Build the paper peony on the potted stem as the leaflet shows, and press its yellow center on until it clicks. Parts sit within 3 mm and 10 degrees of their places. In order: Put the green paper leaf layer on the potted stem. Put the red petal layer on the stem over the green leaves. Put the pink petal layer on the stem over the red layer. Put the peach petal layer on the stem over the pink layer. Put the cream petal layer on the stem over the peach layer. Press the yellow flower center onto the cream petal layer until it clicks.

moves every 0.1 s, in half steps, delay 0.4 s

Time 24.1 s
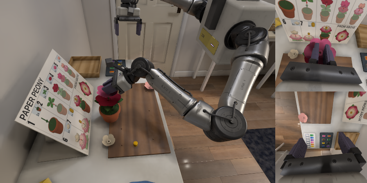C543 R491575431498598480405492469094e517541517 L471608368418557497496500600016e572600322

L500524500
L500518500
L500512500
hold
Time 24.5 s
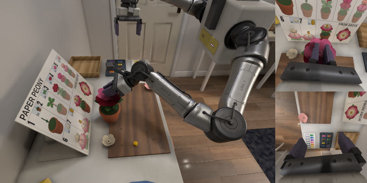C543 R491575431498598480405492469094e517541517 L471613368418557497496500600016e573602322

hold
L500500500
hold
L500500500500500500510
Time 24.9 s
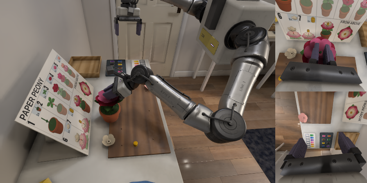C543 R491575431498598480405492469094e517541517 L471616368418557497496500600016e574603323

L500500500500500500506
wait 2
L502498501
L513488501
L526476505501500498488
L552474516509502495500
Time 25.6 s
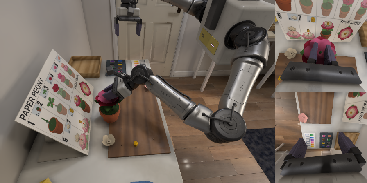C543 R491575431498598480405492469094e517541517 L471616368418557497496500600022e574603323

L574480530517504490500
L585494539525504487500e537498479
L585508546529506484500
L578520547532506481500
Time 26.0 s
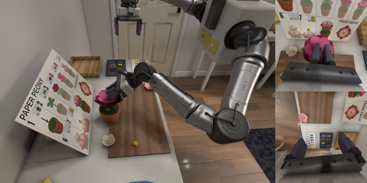C543 R491575431498598480405492469094e517541517 L475613369419558497496499600010e575602321

L570526545532506481500
L564532543532506481500
L562536544534508482500
L558538543534508482500
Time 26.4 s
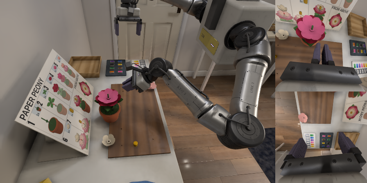C543 R491575431498598480405492469094e517541517 L493612378425565512499480598009e583601317

L556538542532506481500
L558540543532506481500
L561544546532506481500
L564548548532506481500
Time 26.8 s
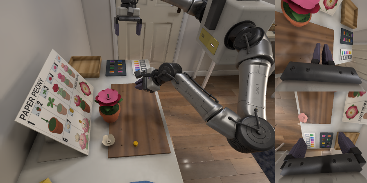C543 R491575431498598480405492469094e517541517 L507619388435569532499457590009e590602314

L567550551531506483500
L561550550525506487500
L550548546520504489500
L528536532512504492500
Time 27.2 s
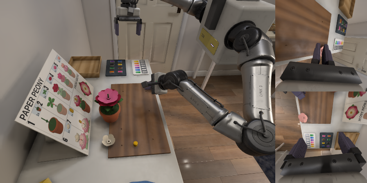C543 R491575431498598480405492469094e517541517 L519628398446567551495437577009e598604313

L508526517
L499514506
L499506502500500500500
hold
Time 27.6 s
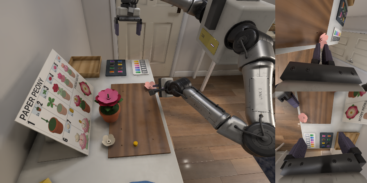C543 R491575431498598480405492469094e517541517 L531639408454561565491424565009e604610315

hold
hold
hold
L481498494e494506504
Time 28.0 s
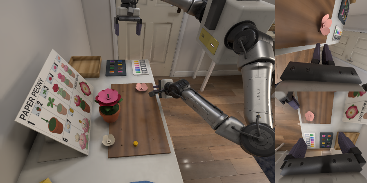C543 R491575431498598480405492469094e517541517 L531642410455561565491424564009e604612316

L460500487502498501500
L440500483
L431500479
L443500482500498500500
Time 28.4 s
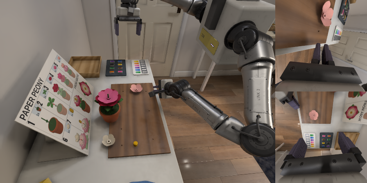C543 R491575431498598480405492469094e517541517 L531642409455561565491424564009e604612316

L464500489
L485500495
L496500498
hold
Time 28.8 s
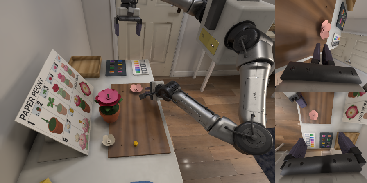C543 R491575431498598480405492469094e517541517 L518642405454560566491423564009e599613318

hold
L491500496
L479500493500498500500
L475500491
L481502494
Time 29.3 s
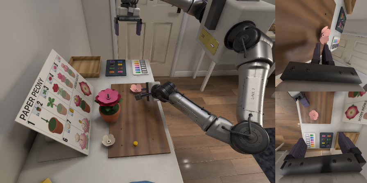C543 R491575431498598480405492469094e517541517 L515642404454560565490423564009e596613318

L491502496
hold
hold
hold
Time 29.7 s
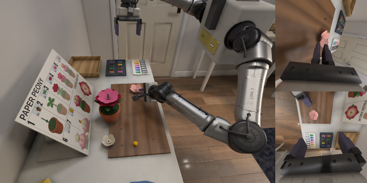C543 R491575431498598480405492469094e517541517 L511642403453560565490423563009e594613319

L491506507
L479512513
L471518518
L470522520
L476522520498500499500
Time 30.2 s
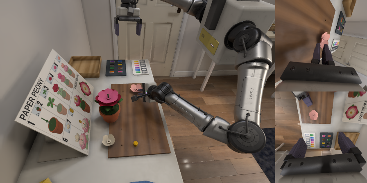C543 R491575431498598480405492469094e517541517 L510642402453560565490423563009e594613319

L483518519
L492514514
L496508509
L498504504
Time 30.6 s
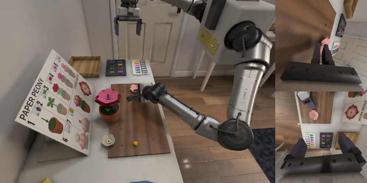C543 R491575431498598480405492469094e517541517 L504646406453560565490423563009e589617323

hold
hold
L500500500500500500491
hold
